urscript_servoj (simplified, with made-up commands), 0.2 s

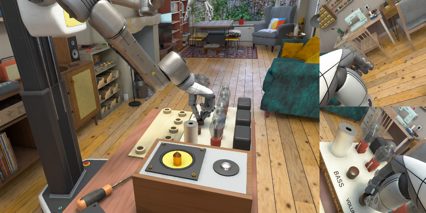R joints 65 59 -112 88 10 -16 94, 666 -301 90, 0 -1 -100, 94 34 0, 2, tips 17 41 134, 26 61 135, 6 58 133, -11 43 72. L joints 58 46 -45 115 44 -95 64, 675 168 397, 0 0 -100, -100 0 0, 104, tips 9 10 133, 25 -112 135, 7 -113 135, -11 -113 131. Torso joints 858. Camera 608 -1113 488, -11 91 -40, 99 9 -5
right: servoj([1.1318, 1.0368, -1.9495, 1.5353, 0.1724, -0.2859, 1.6412])
right: rq_move(249)
right: set_thumb([0.017, 0.041, 0.134])
right: set_index([0.026, 0.061, 0.135])
right: set_middle([0.006, 0.058, 0.133])
right: set_ring([-0.011, 0.043, 0.072])
left: servoj([1.0052, 0.8052, -0.7832, 2.0045, 0.7615, -1.6515, 1.1236])
left: rq_move(0)
left: set_thumb([0.009, 0.010, 0.133])
left: set_index([0.025, -0.112, 0.135])
left: set_middle([0.007, -0.113, 0.135])
left: set_ring([-0.011, -0.113, 0.131])
set_torso([0.858])

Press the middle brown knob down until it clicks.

right: servoj([1.0802, 1.0096, -1.9233, 1.4800, 0.1311, -0.2633, 1.6595])
right: rq_move(236)
right: set_thumb([0.017, 0.040, 0.135])
right: set_middle([0.007, 0.066, 0.138])
left: servoj([1.0085, 0.8004, -0.7864, 1.9934, 0.7610, -1.6485, 1.1201])
